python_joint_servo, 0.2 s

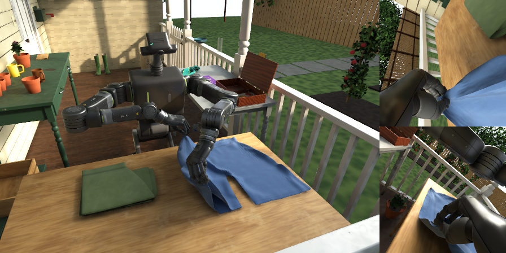R joints 101 37 -92 132 79 -34 15, 322 56 113, 2 31 -95, 7 95 31, 0, tips 15 54 119, 28 55 125, 2 59 126, -13 50 122, -28 52 109. L joints 102 10 -78 51 85 -57 -41, 723 7 160, 42 14 -90, -31 95 0, 0, tips 18 -45 122, 22 -58 126, 4 -54 125, -12 -50 122, -27 -52 109. Torso joints 191. Base. Camera 1336 -247 756, -82 28 -50, 32 95 0
right.servo_j([1.771, 0.653, -1.605, 2.299, 1.377, -0.597, 0.266])
right.gripper.move(0.000)
right.move_thumb(0.015, 0.054, 0.119)
right.move_index(0.028, 0.055, 0.125)
right.move_middle(0.002, 0.059, 0.126)
right.move_ring(-0.013, 0.050, 0.122)
right.move_little(-0.028, 0.052, 0.109)
left.servo_j([1.775, 0.176, -1.359, 0.881, 1.488, -0.998, -0.714])
left.gripper.move(0.000)
left.move_thumb(0.018, -0.045, 0.122)
left.move_index(0.022, -0.058, 0.126)
left.move_middle(0.004, -0.054, 0.125)
left.move_ring(-0.012, -0.050, 0.122)
left.move_little(-0.027, -0.052, 0.109)
torso.move(0.191)
base.move(0.000, 0.000, 0.000)

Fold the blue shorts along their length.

right.servo_j([1.792, 0.598, -1.581, 2.277, 1.375, -0.619, 0.316])
right.move_thumb(0.021, 0.076, 0.104)
right.move_index(0.019, 0.036, 0.116)
right.move_middle(0.005, 0.046, 0.120)
right.move_ring(-0.013, 0.051, 0.121)
left.servo_j([1.796, 0.227, -1.338, 0.913, 1.498, -1.033, -0.736])
left.move_thumb(0.018, -0.057, 0.117)
left.move_index(0.020, -0.045, 0.121)
left.move_middle(0.005, -0.050, 0.123)
